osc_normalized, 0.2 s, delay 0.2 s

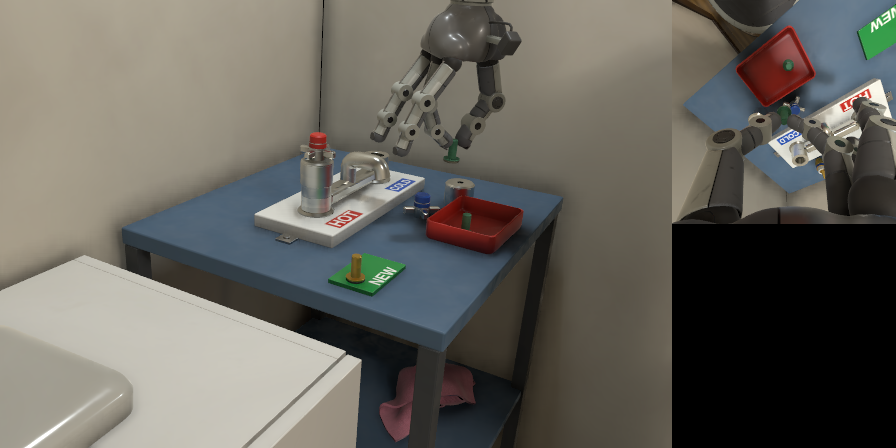R 520 -69 133, 1 0 -100, 46 89 0, 7, tips 0 -16 175, 30 98 175, 0 14 177, -30 103 173. Base. Camera 51 741 369, 59 -71 -38, -75 -66 4

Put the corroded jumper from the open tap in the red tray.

[-0.049, 0.007, -0.189, 0.000, 0.000, 0.000, 1.00, 0.000, 0.000, 0.000, 0.000, 0.000, 0.000, 0.000, 0.000, 0.000, 0.000, -0.029, 0.013, 0.000, 0.000, 0.000]
